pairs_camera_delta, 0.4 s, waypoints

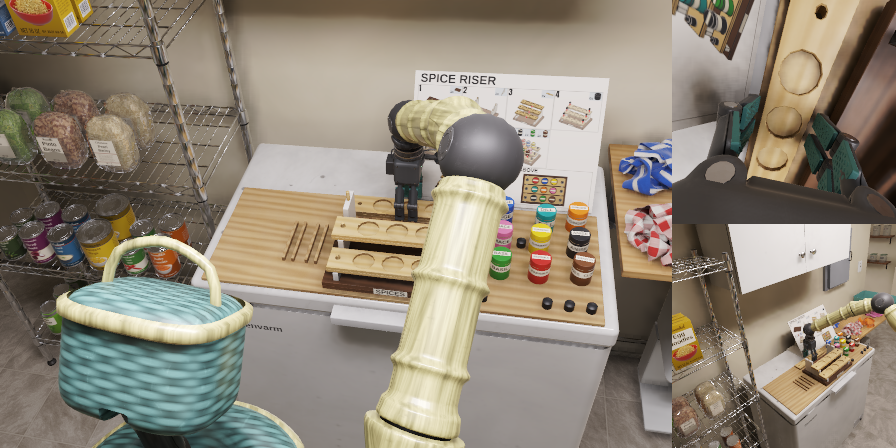R 169 -48 1553, 8 72 69, -22 69 -69, 70. Camera 1077, -8 -73 -68

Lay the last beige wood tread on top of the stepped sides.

position x=+0 y=+6 z=+7 rotation rx=+0.1 ry=+0.0 rz=+0.0
